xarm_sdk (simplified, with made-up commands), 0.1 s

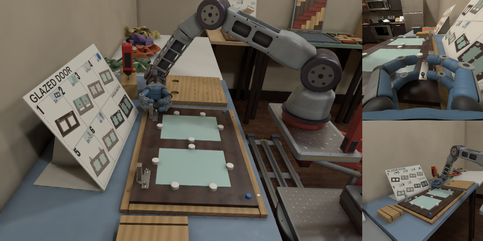R 866 5 872, -10 99 -10, 99 10 0, 15, tips 18 -15 131, 18 16 130, -18 15 131, -18 -16 131. Base. Camera 800 875 1356, -3 -85 -53, -100 0 5
arm.set_servo_cartesian([865.7, 4.7, 872.1, -177.6, -84.0, 93.6])
arm.set_gripper_position(102)
arm.move_thumb(18.2, -15.4, 130.7)
arm.move_index(18.4, 15.6, 130.3)
arm.move_middle(-18.4, 15.5, 130.8)
arm.move_ring(-18.4, -15.6, 130.8)
base.move(0.0, 0.0, 0.0)

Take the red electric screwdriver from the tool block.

arm.set_servo_cartesian([865.7, 4.7, 884.6, -177.1, -84.0, 93.1])
arm.set_gripper_position(100)
arm.move_thumb(18.3, -15.2, 130.8)
arm.move_index(18.4, 16.1, 130.3)
arm.move_middle(-18.4, 15.6, 130.9)
base.move(0.0, 0.1, 0.0)
